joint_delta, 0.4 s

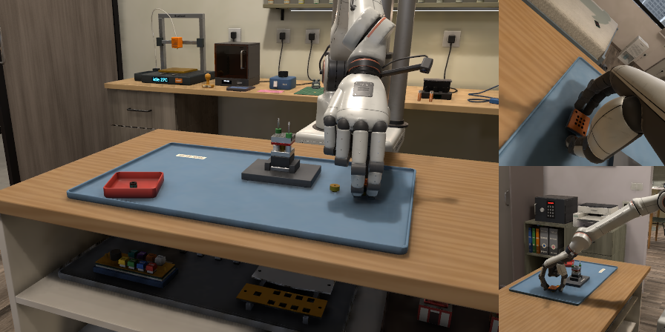R joints -18 20 103 -23 23 18, 694 207 31, 2 1 -100, 99 15 2, 53, tips 21 29 176, 34 103 178, 9 104 178, -14 57 94, -31 55 85. Torso joints 372. Base. Camera 1500 342 312, -87 -40 -30, -42 91 1

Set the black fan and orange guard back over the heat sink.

R500500500499500501492t500505500i500495500m500495500r500500500l500500500 B500500500
